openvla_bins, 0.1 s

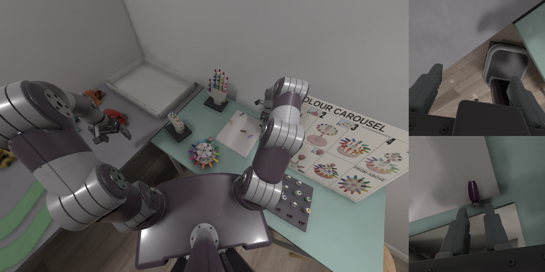R 389 -68 858, 19 65 74, 71 -61 36, 23. L -409 8 644, 0 50 87, 99 -12 7, 94. Base. Camera 744, 0 -50 -86

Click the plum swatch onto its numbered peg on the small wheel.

127 130 131 128 129 130 63 128 128 128 128 128 128 255 128 128 128
